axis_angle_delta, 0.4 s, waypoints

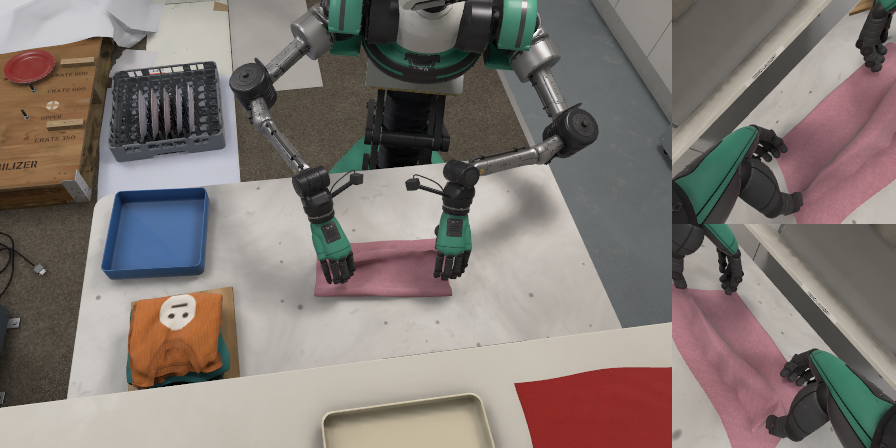R 666 -156 38, 2 1 -100, 84 55 2, 57, tips 15 11 124, 21 83 125, 4 84 125, -12 83 122, -28 86 109. L 629 78 34, 3 1 -100, -100 -3 -3, 60, tips 15 -9 124, 21 -84 125, 4 -84 125, -13 -84 122, -28 -87 109. Base. Camera 1223 -118 1093, -53 -4 -85, -11 99 2

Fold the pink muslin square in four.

right position: 0.1 -0.2 -0.9; rotation: 0.45 -0.89 0.00 0.7; gripper: 5.7; thumb: 0.0 0.0 0.0; index: 0.0 0.0 0.0; middle: 0.0 0.0 0.0; ring: 0.0 0.0 0.0; little: 0.0 -0.1 0.0
left position: 0.1 -0.2 -0.7; thumb: 0.0 0.0 0.0; index: 0.0 0.0 0.0; middle: 0.0 0.0 0.0; ring: 0.0 0.0 0.0; little: 0.0 0.0 0.0
